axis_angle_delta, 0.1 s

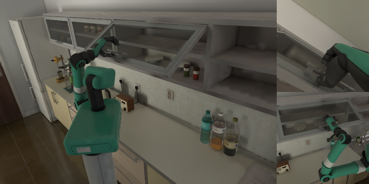R 508 -49 867, 58 -68 -45, 29 -34 89, 50, tips 22 24 153, 30 94 155, 6 94 154. Camera -739 -195 1163, 90 1 -45, -3 -100 -7

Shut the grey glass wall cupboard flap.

position: 1.8 -2.1 -4.8; rotation: -0.76 -0.65 -0.04 7.1; gripper: 5.3; thumb: 0.0 -0.3 0.0
